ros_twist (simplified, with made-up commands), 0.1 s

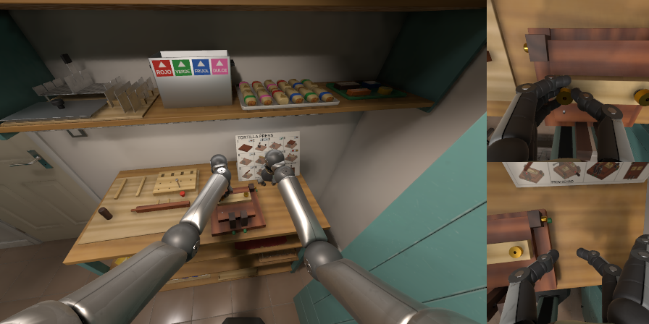R 701 -133 173, 30 -4 -95, 14 -99 8, 27, tips 0 -23 145, 23 101 130, 0 22 147, -23 101 131. L 670 110 107, 0 2 -100, 10 -99 -2, 15, tips 0 13 142, 23 -5 140, 0 -20 146, -23 -16 145. Base. Head 0 41. Camera 142 -1 811, 75 0 -66, 0 -100 0

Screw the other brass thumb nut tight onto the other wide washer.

right_twist: {linear: {x: 0.000, y: 0.000, z: 0.000}, angular: {x: 0.00, y: 0.00, z: 0.00}}
right_gripper: {position: 0.027}
right_thumb: {thumb_x: 0.000, thumb_y: 0.000, thumb_z: 0.000}
right_index: {index_x: 0.000, index_y: 0.000, index_z: 0.000}
right_middle: {middle_x: 0.000, middle_y: 0.000, middle_z: 0.000}
right_ring: {ring_x: 0.000, ring_y: 0.000, ring_z: 0.000}
left_twist: {linear: {x: -0.005, y: -0.004, z: 0.000}, angular: {x: -0.06, y: 0.02, z: -1.15}}
left_gripper: {position: 0.001}
left_thumb: {thumb_x: 0.000, thumb_y: 0.000, thumb_z: 0.000}
left_index: {index_x: 0.000, index_y: 0.000, index_z: 0.000}
left_middle: {middle_x: 0.000, middle_y: 0.000, middle_z: 0.000}
left_ring: {ring_x: 0.000, ring_y: 0.000, ring_z: 0.000}
cmd_vel: {linear: {x: 0.000, y: 0.000}, angular: {z: 0.00}}
head: {pan: 0.00, tilt: 0.00}
